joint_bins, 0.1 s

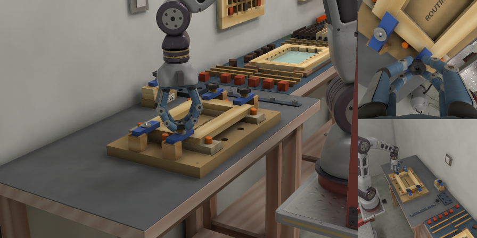R joints -30 7 122 0 51 167, 660 207 76, 0 0 -100, -72 -69 0, 16, tips 19 -16 147, 18 17 146, -18 16 147, -18 -16 146. Torso joints 324. Base. Camera -60 1215 531, 55 -77 -34, -82 -57 -5

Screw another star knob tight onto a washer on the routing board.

128 128 128 128 128 114 34 128 128 128 128 128 128 128 128 128 128 128 128 128 128 128 128
